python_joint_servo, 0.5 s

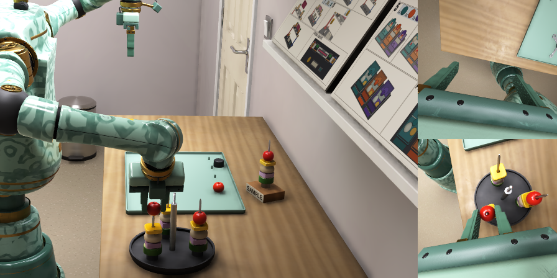R joints 104 86 -108 88 -91 98 -125, 389 -481 141, -1 45 -89, 100 3 1, 30. L joints 108 75 -75 124 163 -142 107, 348 342 302, 0 0 -100, 0 -100 0, 110. Torso joints 356. Base. Camera 312 -1795 771, 13 93 -34, 99 -12 5
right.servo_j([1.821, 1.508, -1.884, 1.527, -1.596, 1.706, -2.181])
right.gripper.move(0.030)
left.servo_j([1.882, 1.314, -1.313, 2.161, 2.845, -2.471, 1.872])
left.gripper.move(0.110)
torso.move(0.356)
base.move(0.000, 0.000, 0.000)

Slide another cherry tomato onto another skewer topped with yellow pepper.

right.servo_j([1.740, 1.486, -1.911, 1.500, -1.522, 1.576, -2.187])
right.gripper.move(0.020)
left.servo_j([1.882, 1.309, -1.314, 2.158, 2.845, -2.472, 1.874])
